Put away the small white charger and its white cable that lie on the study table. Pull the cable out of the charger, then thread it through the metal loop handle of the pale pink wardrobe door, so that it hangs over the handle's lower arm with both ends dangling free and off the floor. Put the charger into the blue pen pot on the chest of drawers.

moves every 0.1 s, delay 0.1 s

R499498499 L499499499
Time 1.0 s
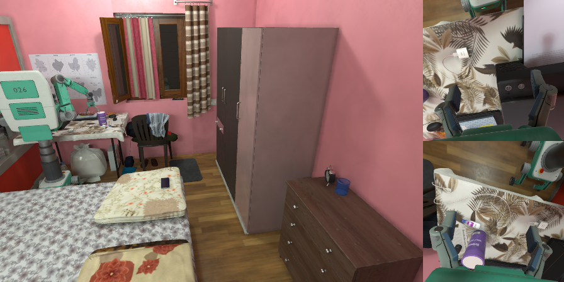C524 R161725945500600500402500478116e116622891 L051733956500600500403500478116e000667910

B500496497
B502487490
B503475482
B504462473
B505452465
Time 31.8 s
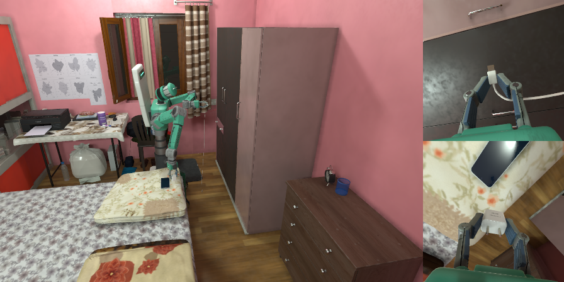C524 R419784700501600500579499562041e432663751 L490685885600500491500600500016e449683973

B535496470
B522498481
hold
hold
B500500499
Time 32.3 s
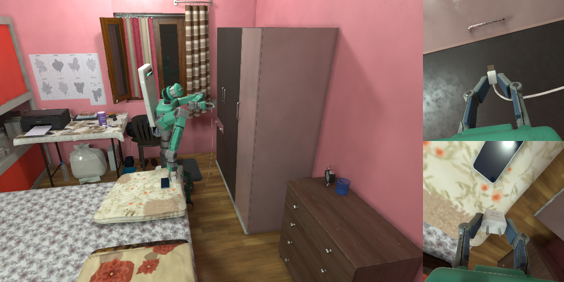C524 R418784696501600500582499557041e434663747 L501685876599500486500600500016e464683968

B503500498
B504499497
B505499496
B506499495
B507499494
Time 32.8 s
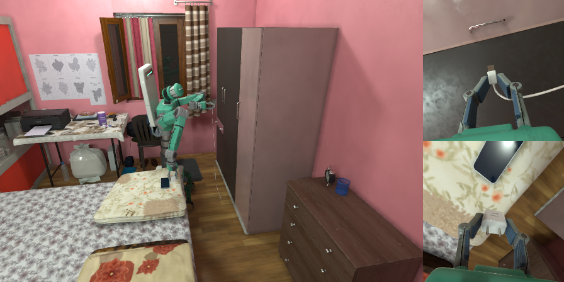C524 R418784695501600500583499556041e435663746 L503685875599500484500600500016e468683967

B507499493
B508500493
B509500493
B510499492
B510499491
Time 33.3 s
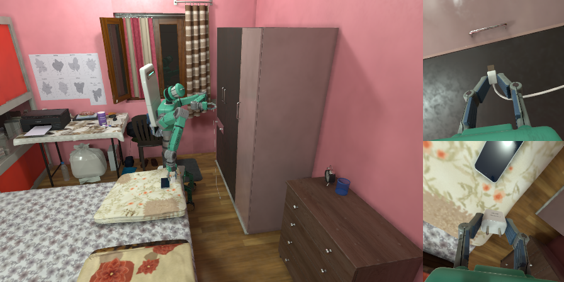C524 R418784694501600500584499554041e436663744 L508685871598500481500600500016e475683964

B510499491
B510499491
B510499491
B511499491
B511499491
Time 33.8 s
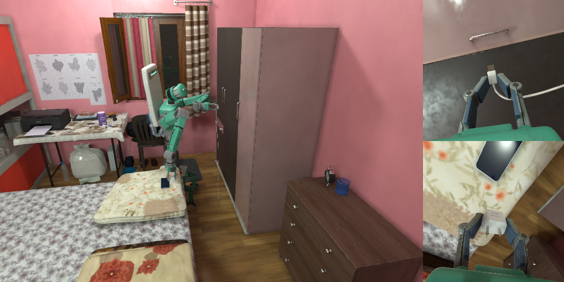C524 R417784692501600500586499551041e437663741 L513685866598500478500600500016e483683960

B510499491
B510499492
B510499492
B509499492
B508499492
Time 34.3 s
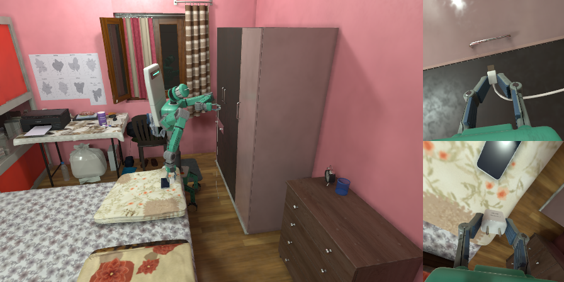C524 R416784690501600500588499548041e438663739 L518685861597500475500600500016e491683956

B508499493
B508500494
B507500494
B506499495
B505499496
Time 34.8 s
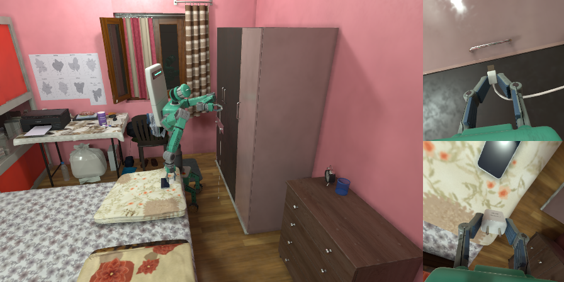C524 R416784689501600500589499546041e438663737 L521685858596500473500600500016e497683953

B504500497
B503500497
hold
hold
hold
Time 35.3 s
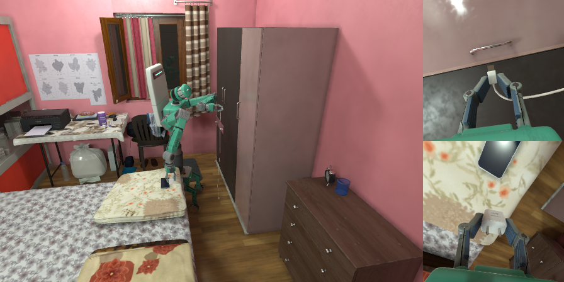C524 R416784689501600500589499545041e439663737 L523685856596500472500600500016e499683952

B501500499
hold
B502500498
B502500498
B503500498
